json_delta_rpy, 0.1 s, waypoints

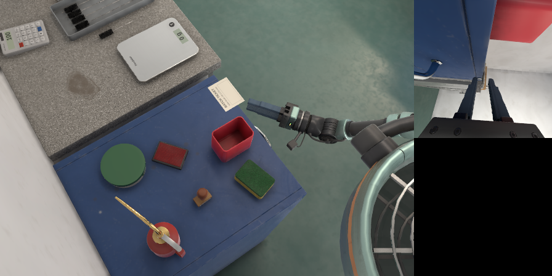R 617 64 0, 81 59 0, 0 0 100, 25. Camera 235 485 1020, 33 -22 -92, -55 -83 0

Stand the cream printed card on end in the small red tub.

{"arm": {"position": {"x": 6.0, "y": 3.8, "z": 0.0}, "rotation": {"roll": 0.2, "pitch": 0.2, "yaw": 0.1}}}
